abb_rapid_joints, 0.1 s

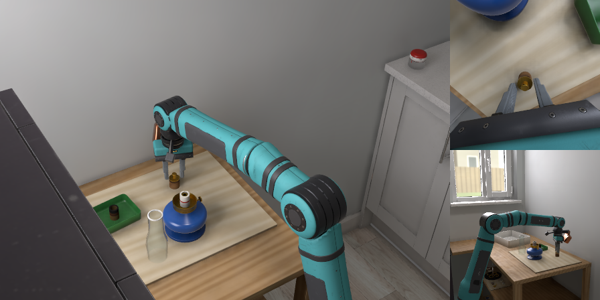R joints -28 15 86 0 80 28, 721 348 59, 0 0 -100, 0 100 0, 36. Camera -767 530 1374, 76 -17 -63, -20 -98 2
MoveAbsJ [-27.8,14.9,85.7,-0.1,79.5,27.8], vmax, fine, tool0;
g_MoveTo 35.8;

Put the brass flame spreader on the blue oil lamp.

MoveAbsJ [-27.7,14.9,85.7,0.2,79.3,27.6], vmax, fine, tool0;
g_MoveTo 11.3;
